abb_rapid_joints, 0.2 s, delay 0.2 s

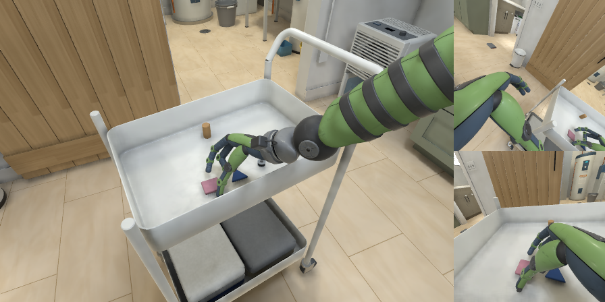R joints 0 60 8 92 -36 -15 42, 747 24 713, 3 62 -79, 100 4 7, 36, tips 15 4 146, 15 76 144, 6 34 81. L joints -19 -2 -35 146 -4 -20 50, 520 297 921, 53 -58 -61, -63 -76 18, 118, tips 15 27 141, 23 -110 144, 6 -110 144. Torso joints 350. Camera 368 115 1171, 69 -22 -69, -35 -93 -5
T_ROB_R: MoveAbsJ [-0.4,59.6,7.7,92.0,-36.4,-15.0,42.4], vmax, fine, tool0;
T_ROB_R: g_MoveTo 36.4;
T_ROB_R: Set_thumb [15.3,3.6,145.7];
T_ROB_R: Set_index [15.0,76.2,143.9];
T_ROB_R: Set_middle [6.2,33.8,80.9];
T_ROB_L: MoveAbsJ [-19.4,-2.3,-35.5,146.4,-3.8,-20.4,50.3], vmax, fine, tool0;
T_ROB_L: g_MoveTo 118.1;
T_ROB_L: Set_thumb [15.1,27.5,140.9];
T_ROB_L: Set_index [23.2,-110.2,143.8];
T_ROB_L: Set_middle [6.1,-110.3,143.7];
Set_torso [350.1];

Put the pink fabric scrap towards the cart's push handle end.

T_ROB_R: MoveAbsJ [-0.7,60.7,7.3,91.4,-36.0,-15.7,42.1], vmax, fine, tool0;
T_ROB_R: g_MoveTo 35.0;
T_ROB_R: Set_thumb [14.6,3.8,146.1];
T_ROB_R: Set_index [15.1,76.4,144.4];
T_ROB_R: Set_middle [6.3,33.0,81.4];
